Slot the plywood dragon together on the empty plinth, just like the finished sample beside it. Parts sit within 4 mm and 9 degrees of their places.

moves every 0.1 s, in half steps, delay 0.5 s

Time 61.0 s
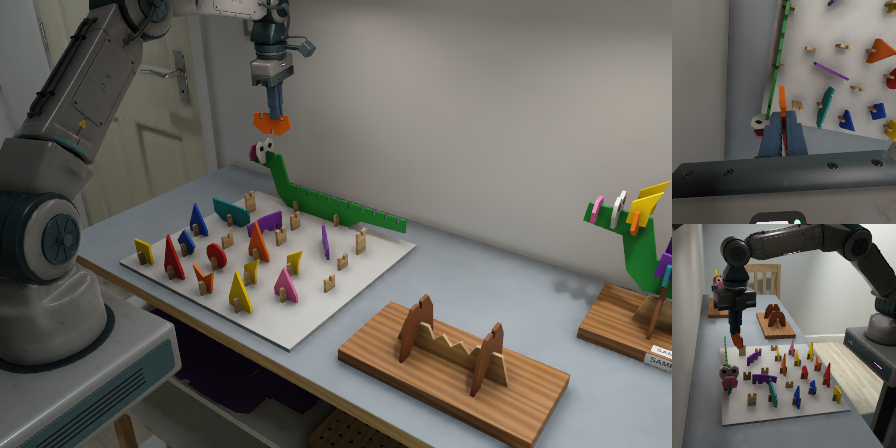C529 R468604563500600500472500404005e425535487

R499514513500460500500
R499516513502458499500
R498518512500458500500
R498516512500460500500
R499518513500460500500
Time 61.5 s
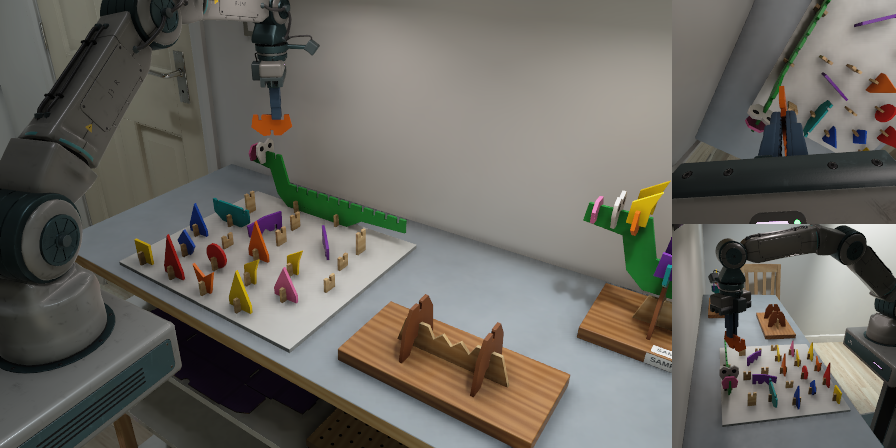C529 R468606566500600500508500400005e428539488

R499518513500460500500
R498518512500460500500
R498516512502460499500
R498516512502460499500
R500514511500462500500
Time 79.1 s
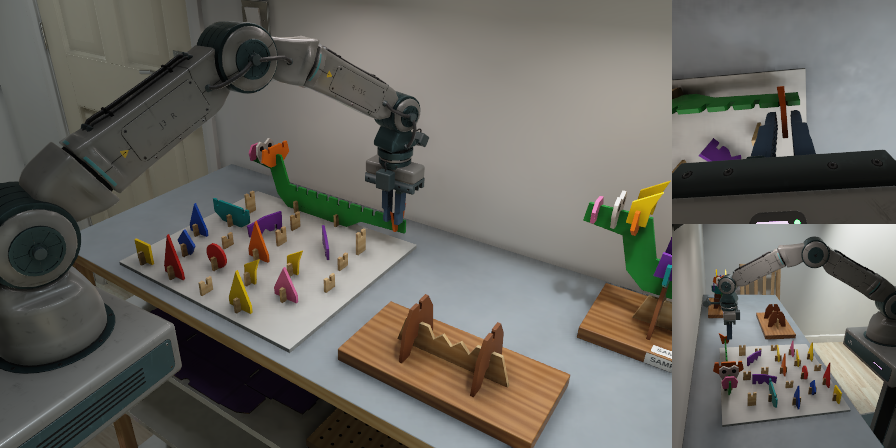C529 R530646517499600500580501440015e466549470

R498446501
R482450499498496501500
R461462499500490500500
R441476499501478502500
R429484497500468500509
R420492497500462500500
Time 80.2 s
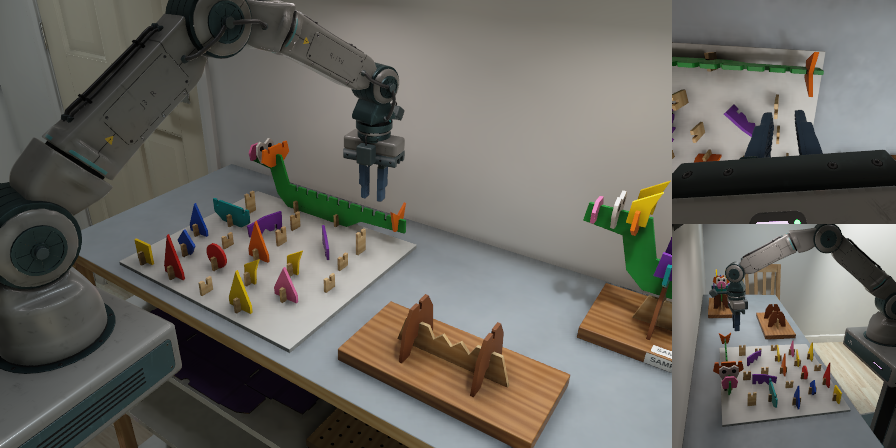C529 R515632517500600500591501458024e456533465

R403506498498462501500
R403506498498460501500
R403506498501460502500
R405508497501462502500
R403510498500462500500
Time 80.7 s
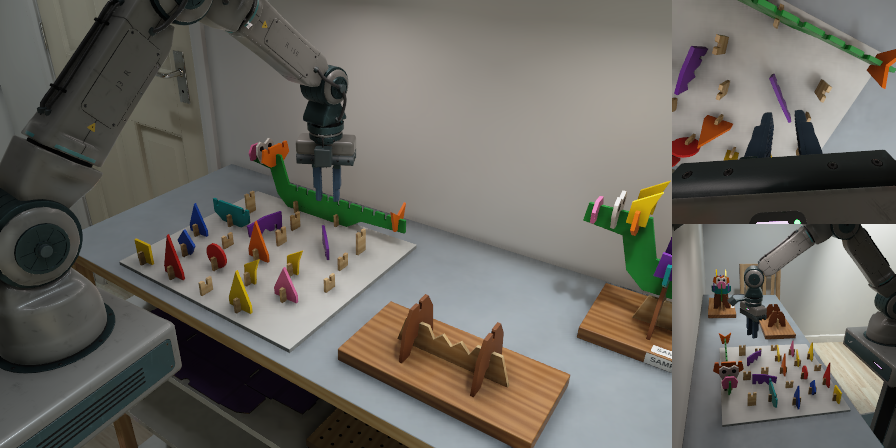C529 R492632516500600501600500492024e444521462

R404510500500462500500
R403510498500462500500
R407510496500462500500
R407512496500460500500
R410510497500460500500
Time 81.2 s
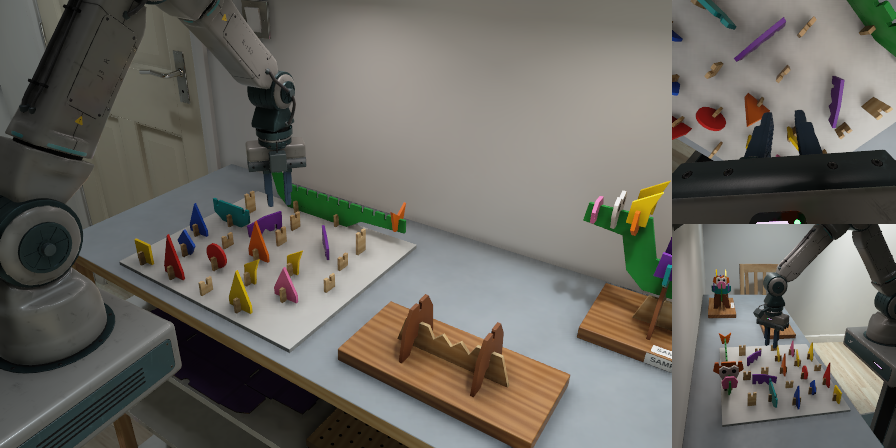C529 R467634515500600500596500526024e435515459

R412512498500462500500
R417514499500462500500
R421518499500462500500
R429520497500464500500
R445524498500476500500
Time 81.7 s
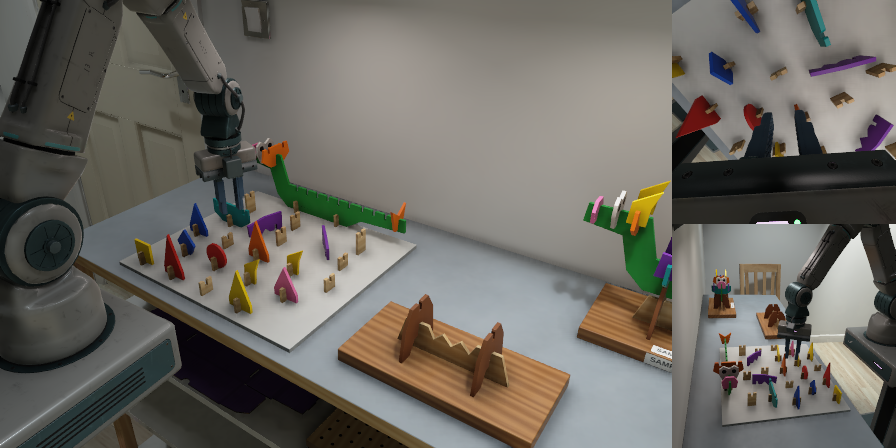C529 R443637514500600500582500558024e427511459

R462528499
R483520501501498502500
R494508501
hold
hold
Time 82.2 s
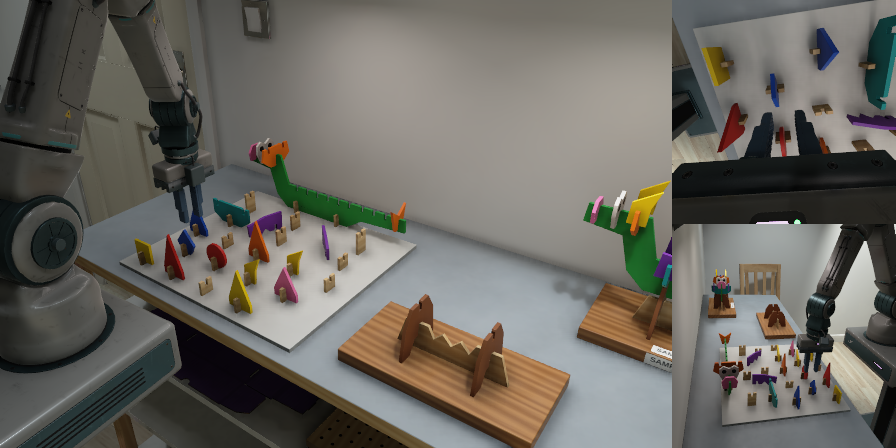C529 R424642513500600500560500580024e421511462

R501508502497500499500
R503518501
R501530502
R501534502
R501528502
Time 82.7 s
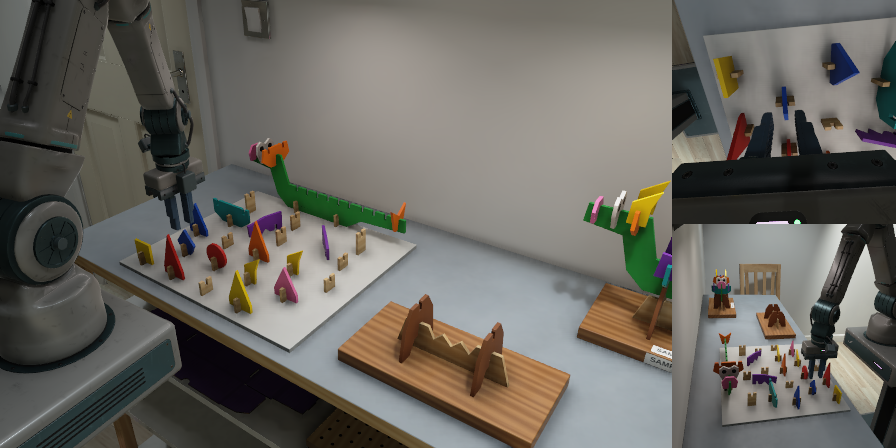C529 R422644514499600501560500580024e421512463

R500522500
hold
hold
hold
R500500500500500500476
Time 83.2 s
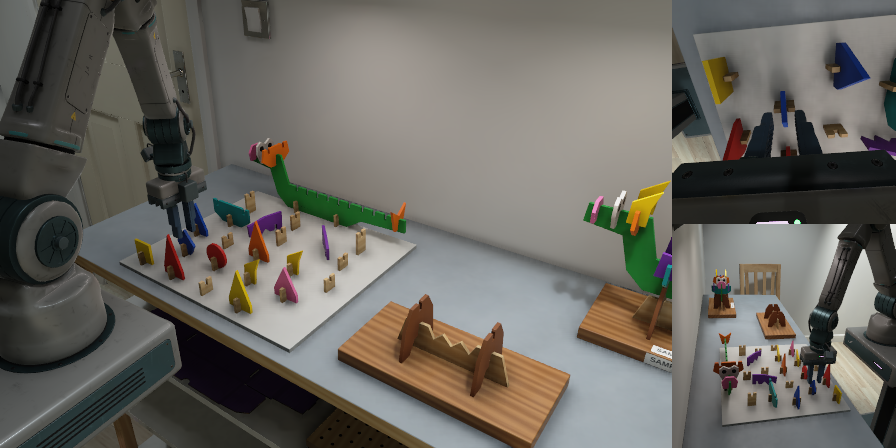C529 R422651514500600499560501580024e422516469

hold
hold
hold
hold
hold
R500484500
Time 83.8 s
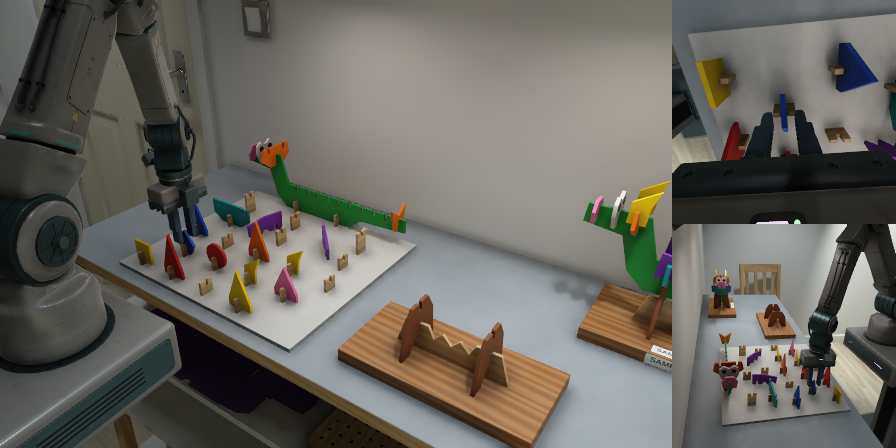C529 R422652514500600500560500580006e422517470

R500466500
R502452499
R502450499
R500448500
R502448499
R513448501500502500500
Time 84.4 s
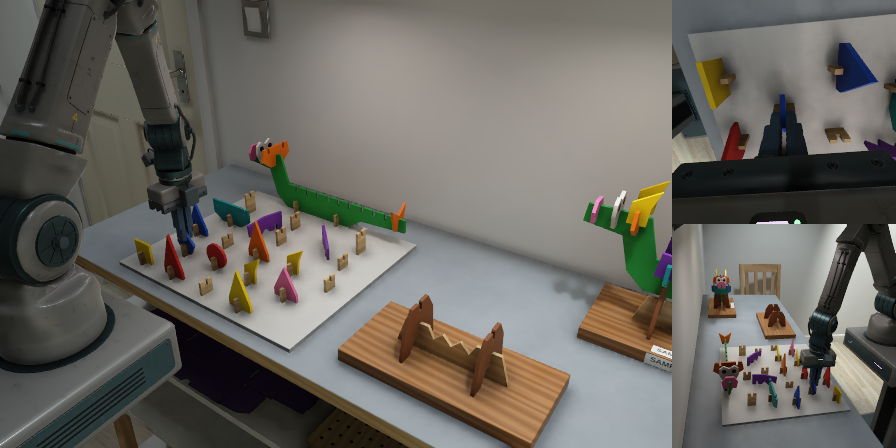C529 R422650514500600499560500580005e422515468

R528450503500506500500
R547458504500518500500
R565470505500532500500
R577482508500540500500
R584488508500540500500
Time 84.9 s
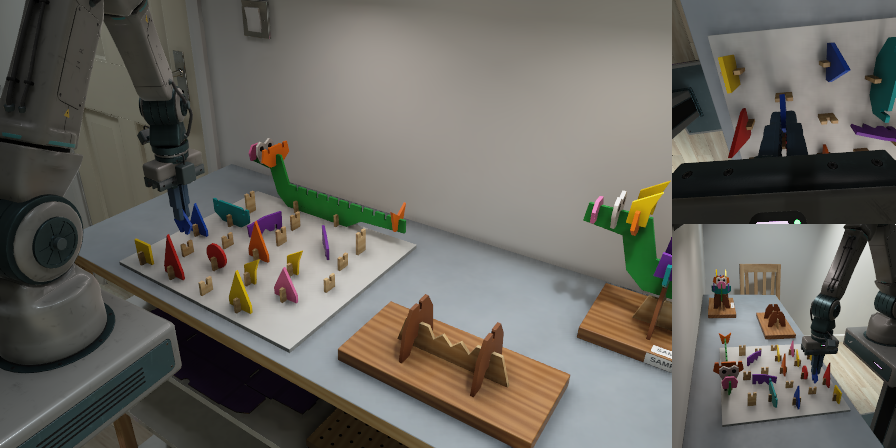C529 R422637514500600500560500580005e420509458

R586490509500540500500
R590492507500540500500
R593496508500538500500
R593498510500538500500
R593498510500540500500
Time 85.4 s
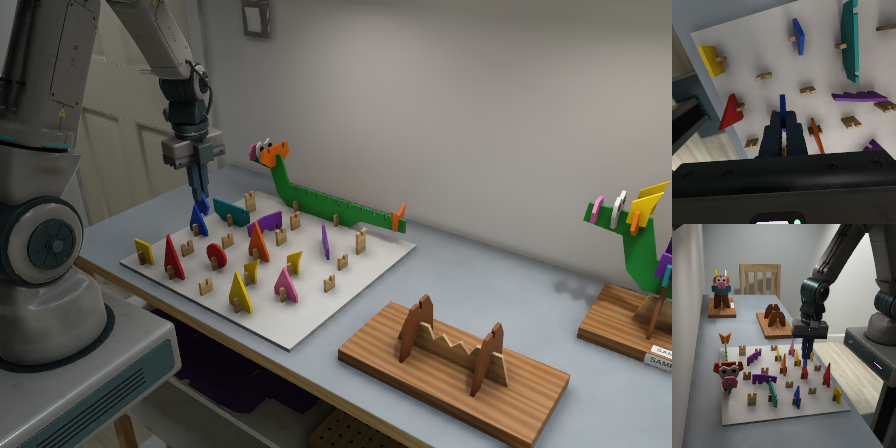C529 R437629516500600500576500564005e424508455

R595498509500540500500
R595500508500540500500
R595500509502540499500
R595502509501540497500
R595502509499538498500
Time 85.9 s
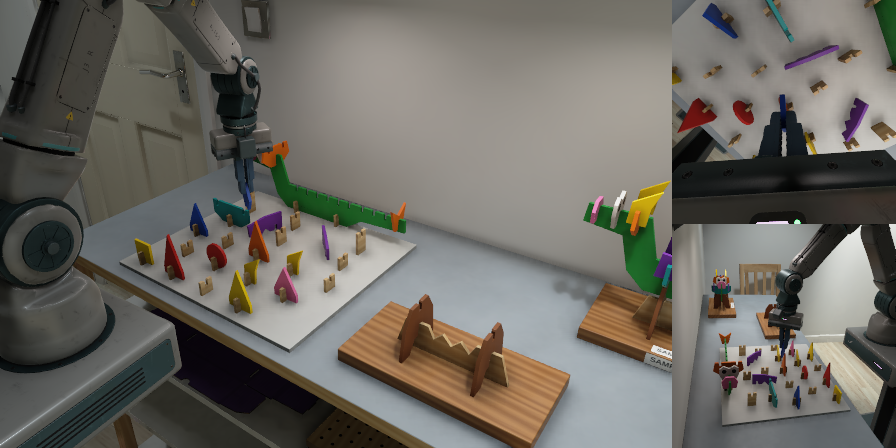C529 R460627518499600500594501535005e432513458

R593504510500538500500
R593504510500540500500
R590504507500540500500
R588506508500538500500
R586508509502538499500
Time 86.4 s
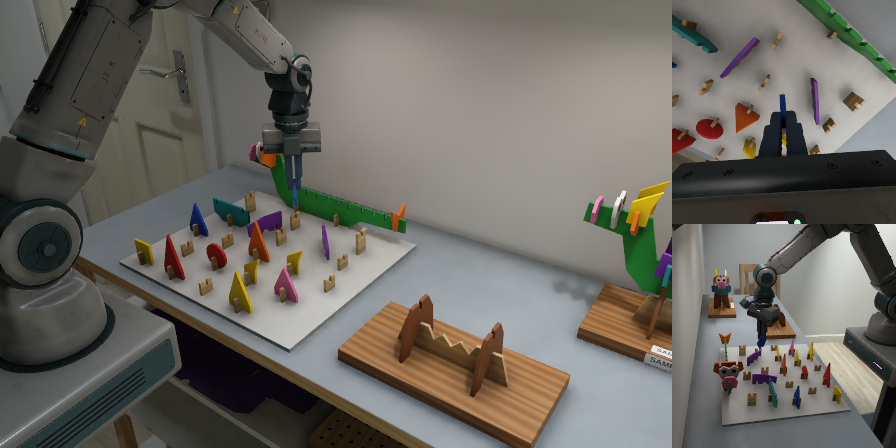C529 R485628520500600500600500499005e442520463

R584510508502540499500
R577512508500540500500
R570518507499536498500
R554524505499524498500
R536526504
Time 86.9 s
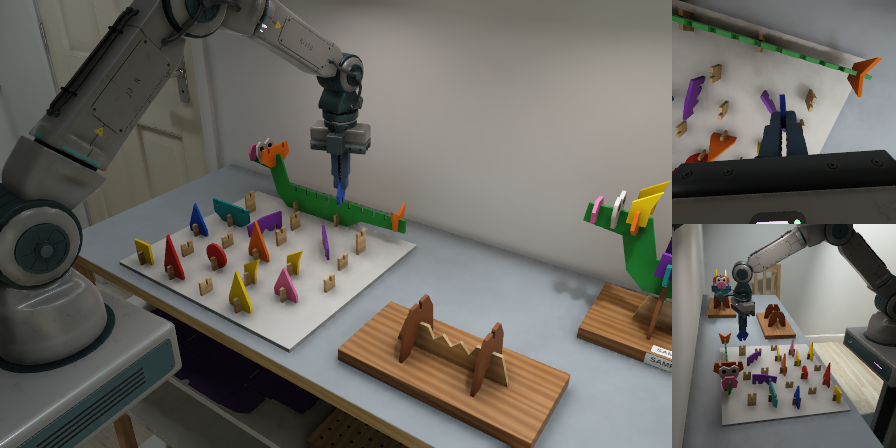C529 R508629523499600500594501466005e453533468

R519518503502504499500
R507508501
R500500500500500500500
hold
hold
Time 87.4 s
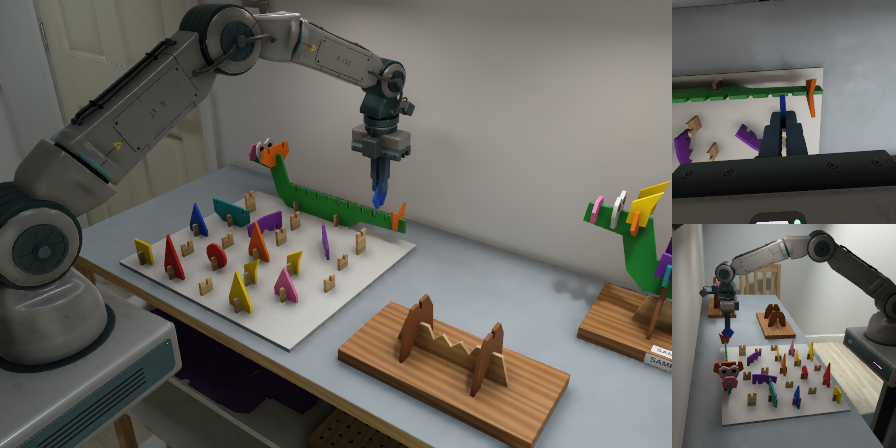C529 R525633525499600500580500440005e462546472

R500506500
R500512500
R500518500
R502516499501498502500
R503514497504498505500
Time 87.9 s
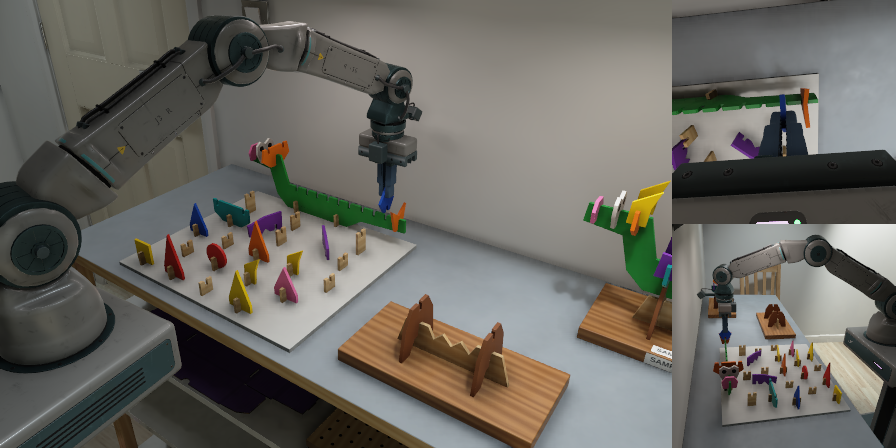C529 R527635525499600500580500440005e463548472

R505514496506500508500
R507516495506500508500
R507516497506500508500
R504512498
R502512499
